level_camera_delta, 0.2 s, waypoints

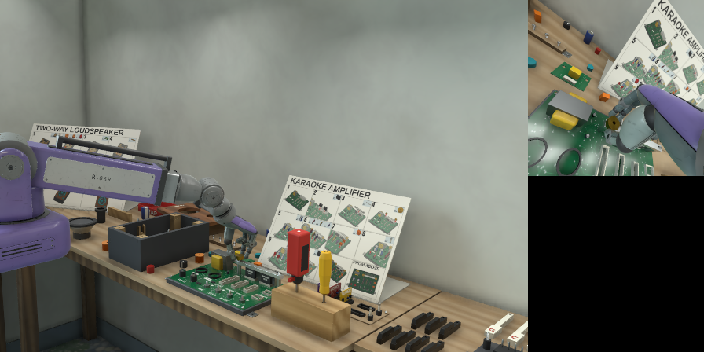R -55 570 1609, 0 100 0, 81 0 59, 22, tips 15 28 122, 24 64 123, 6 66 123, -8 28 64, -17 31 56. Base. Camera 646, 1 21 98, 100 -3 0

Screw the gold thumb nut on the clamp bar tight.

R500501500500454500508t500496499i500504500m500504500r500500500l501500501 B500500500
